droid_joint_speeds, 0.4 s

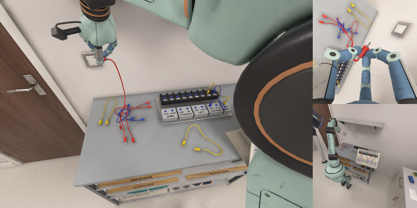R joints -38 12 67 -7 68 35, 480 336 1306, 38 25 -89, 92 -1 39, 6, tips 0 -15 146, 6 7 143, -6 7 143. Torso joints 274. Base. Camera 52 202 1523, 67 -7 -74, -10 -99 0

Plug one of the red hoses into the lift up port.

[-0.03, 0.14, -0.60, 0.00, 0.49, -0.03, 1.00, 0.000, 0.000, 0.000, 0.000, 0.000, 0.000, 0.000, 0.000, 0.000, 0.000, 0.000, 0.000, 0.000]
